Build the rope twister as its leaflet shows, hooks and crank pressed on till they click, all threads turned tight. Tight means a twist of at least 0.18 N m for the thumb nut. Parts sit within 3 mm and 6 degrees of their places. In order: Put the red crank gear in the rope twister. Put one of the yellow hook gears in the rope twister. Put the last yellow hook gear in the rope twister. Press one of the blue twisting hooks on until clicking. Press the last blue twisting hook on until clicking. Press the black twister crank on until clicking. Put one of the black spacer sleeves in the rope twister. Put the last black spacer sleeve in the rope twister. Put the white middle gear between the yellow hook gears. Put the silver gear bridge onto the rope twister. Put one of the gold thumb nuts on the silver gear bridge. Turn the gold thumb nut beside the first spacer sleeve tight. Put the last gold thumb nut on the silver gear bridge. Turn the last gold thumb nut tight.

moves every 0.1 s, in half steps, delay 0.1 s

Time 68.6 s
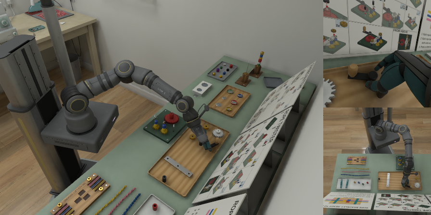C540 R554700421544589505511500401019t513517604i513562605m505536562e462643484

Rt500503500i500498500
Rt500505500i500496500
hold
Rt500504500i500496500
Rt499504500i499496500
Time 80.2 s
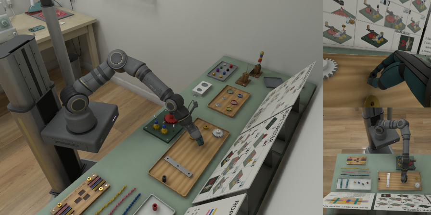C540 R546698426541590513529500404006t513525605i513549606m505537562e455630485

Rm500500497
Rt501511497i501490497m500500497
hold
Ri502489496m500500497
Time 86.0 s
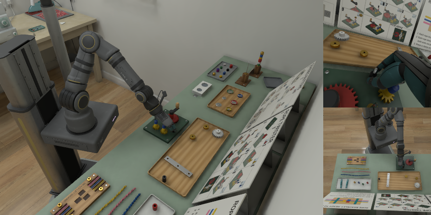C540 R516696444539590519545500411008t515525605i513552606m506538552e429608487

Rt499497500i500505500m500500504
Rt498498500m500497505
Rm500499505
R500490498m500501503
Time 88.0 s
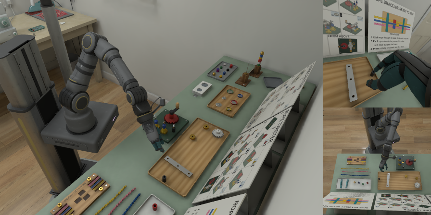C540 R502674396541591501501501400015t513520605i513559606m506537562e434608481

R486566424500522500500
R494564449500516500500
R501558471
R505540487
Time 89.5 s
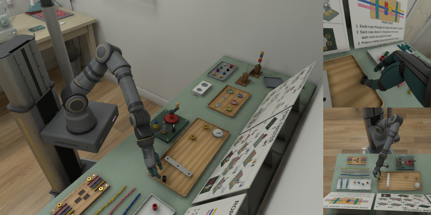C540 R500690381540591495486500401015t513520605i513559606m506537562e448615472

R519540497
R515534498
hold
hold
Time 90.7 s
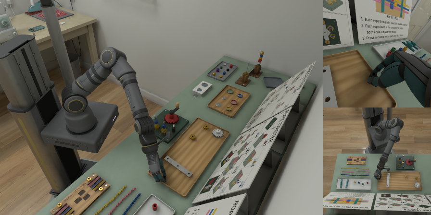C540 R504698380540591495486500401005t513527605i513551606m506537562e453619469

Rt501510496i502490496m500500497
Rt501512496i502489496
Rm500500497
Rm500500497
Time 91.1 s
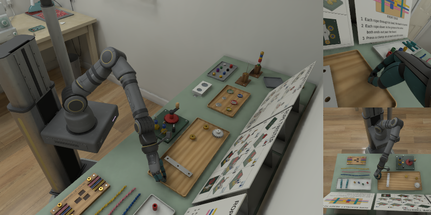C540 R504698380540591495486500401003t513528604i514550606m506537560e453619469

hold
Rm500500497
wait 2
Rm500500498e504508507
Re512518517
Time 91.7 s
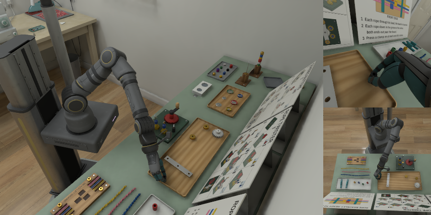C540 R504698380540591495486500401003t513528604i514550606m506537556e453619469

Re518530527
Rm500501498e523540532
Re526550537
Re529560540
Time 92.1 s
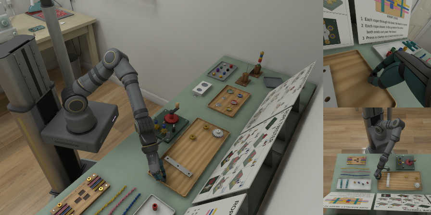C540 R504698380540591495485501401004t513528604i514550606m506537554e455623473

Re531568541
R502486500e522554534
R501468502e508528525
R499444512500498500500e489500526
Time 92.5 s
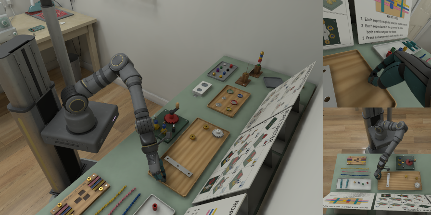C540 R504698380540591495485501401004t513528604i514550606m506538553e460632479

R496424526500496500500e475484535
R493416554500494500500
R491414578500492500500
R487424602500490500500
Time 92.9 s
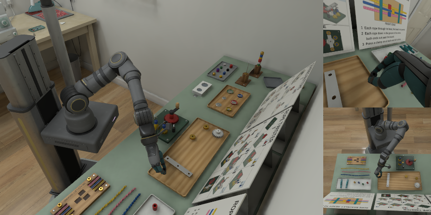C540 R503687384541591495487500401004t513528604i514550606m506538553e457632484

R486436614500490500500
R486448622500490500500
R486458626502490500500e421522594
R487468631502488500500
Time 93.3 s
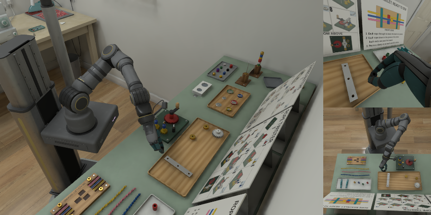C540 R501676401541591497493500400004t513528604i514550606m506538553e445630498

R486476632501488502500
R486484634500488502500t502511497
R486490634500488502500
R486498634502488500500
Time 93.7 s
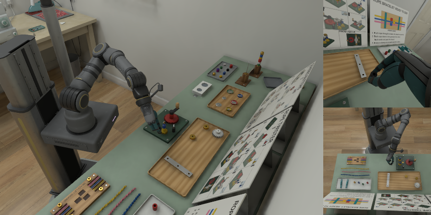C540 R499671423541591500499500400004t513528604i514550606m506538553e432635512

R486504634502488500500
R487514631502490500500
R486524624500490502500e412562532
R488538606500490502500e424558523
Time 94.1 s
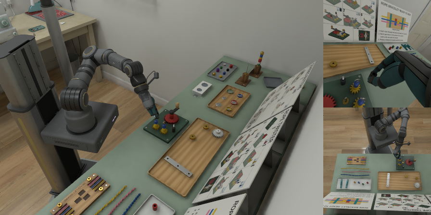C540 R497671445541591502506500400004t514528604i514550606m506538553e416643521

R491546586501490502500e442560517
R494550556e464558512
R496548532502496500500e486564507
R499534512e495546505
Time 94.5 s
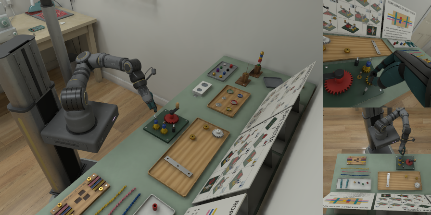C540 R495678461541591504511500401004t514528604i514550606m506538553e405653524

Re500526502
hold
R500502498
hold
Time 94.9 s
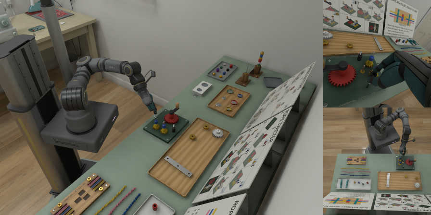C540 R494682462541591505511500401004t514528604i514550606m506538553e404659525

hold
R501502496
R499506496
R497510495
R497512495e500514500
R499512496e504524501
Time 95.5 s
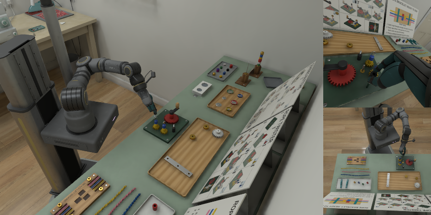C540 R494683462541591505511500401004t514528604i514550606m506538553e404659525

R500514498e504522501
R500514498e502514500
R500514498e502516499
R500514498e500520500
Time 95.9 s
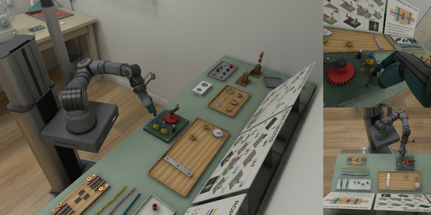C540 R494685462541591505511500401004t514528604i514550606m506538553e404663525

R500514498e502518499
R500514498
R500514498
R500514498
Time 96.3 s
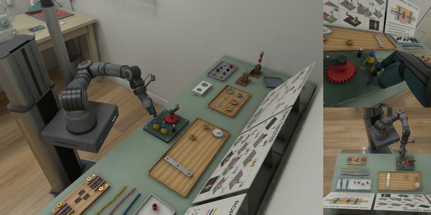C540 R494688462541591505511500401004t514528604i514550606m506538553e404665525

R500514498e498514500
R500514498e505520497
R500514498e505520497
R500514498e500516498
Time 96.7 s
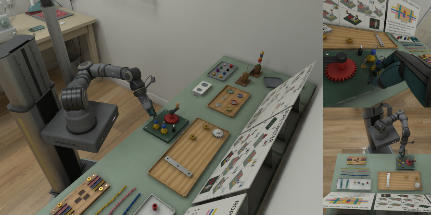C540 R494690462541591505511500401004t514528604i514550606m506538553e404667525

R500514498e503518497
R500514498e499520498
R500514498e503518497
R500514498e503514497
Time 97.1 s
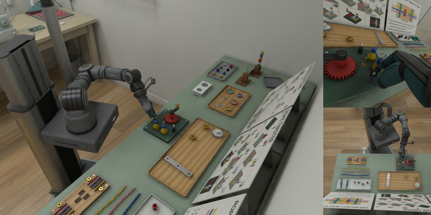C540 R494692462541591505511500401004t514528604i514550606m506538553e404670524

R500514498e499518498
R500514498e501520496
R502512499e501520496
R500512498e499514498
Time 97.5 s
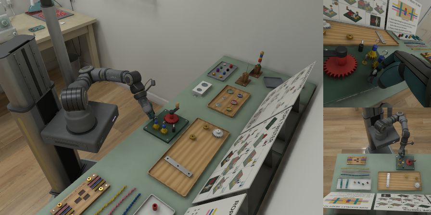C540 R494695462541591505511500401004t514528604i514550606m506538553e404673524

R500508498e500506498
hold
hold
Rt501507498i501493498
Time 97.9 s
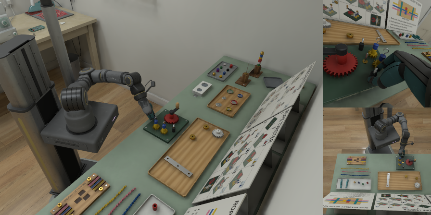C540 R494696462541591505511500401004t514527605i514550606m506538553e404675524

Rt500502500i500498500
Rt500499500i500501500
Rt500499500i500501500
Rt500498500i500502500
Rt500498500i500502500
Rt500494500i500506500m500500502
Rt499496500m500500505
Ri499503500
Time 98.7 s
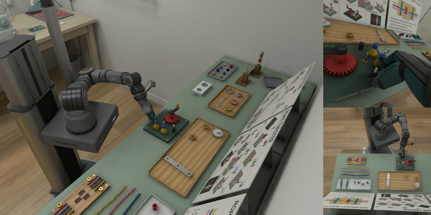C540 R494696462541591505511500401010t514523605i514554606m506538553e404675524

Rm499500505
Rm499499504
Rm500500502
Rm500500502
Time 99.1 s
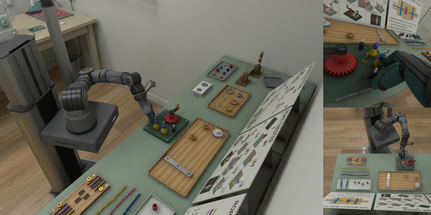C540 R494696462541591505511500401014t513521605i513558606m505537559e404675524

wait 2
Rm500500501e505520495
Re508536492
R500498498e511546488
R493486496m500499501e503522495
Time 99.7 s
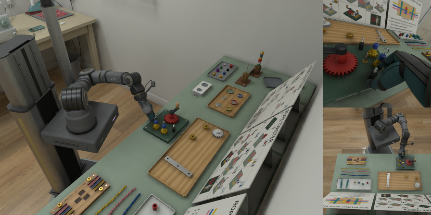C540 R494696462541591505511500401014t513521605i513558606m505537561e405677523

R481468495
R468442494e495488503
R463420493500498502500i500501500e499478506
R477408492499486506500t499497500i500503500e512442511
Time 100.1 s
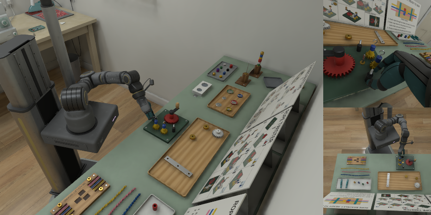C540 R492692462541591505511500401014t513521605i513557606m505536562e404679523

R500408490499474512500e525402514
R526420488496462516500
R540434487496456517500
R548450487494454517500
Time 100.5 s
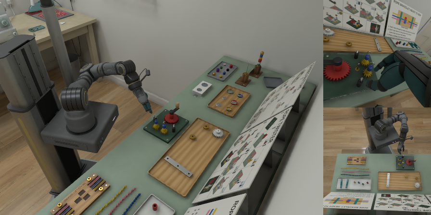C540 R490678461535593509522500403017t513518605i513560606m505536562e408667525

R552458488494454517500
R555464487492454515500
R554470489490454514500
R556474489488454514500
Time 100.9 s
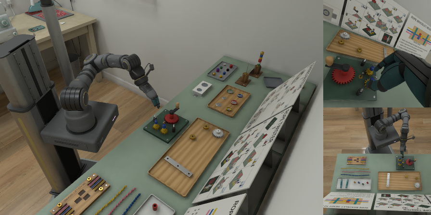C540 R497670460523597513547501411018t512518605i513560606m505536562e416653523

R558478490488454514500
R558480490488454514500e548454471
R558484490489454512500
R558486491487454511500
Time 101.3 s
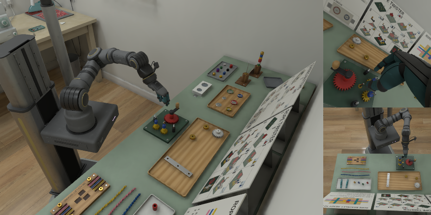C540 R506667458512599511568500426018t512518605i513560606m505536562e424644519

R560486492485454511500
R560488492484454508500
R560490492484454508500
R560494492484454506500
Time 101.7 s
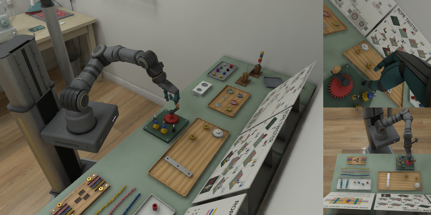C540 R515665457503600504584500446018t512518605i513560606m505536562e431638514

R560496492484454506500
R560498492482454506500e542486465
R560498492483454504500
R558500491483454504500
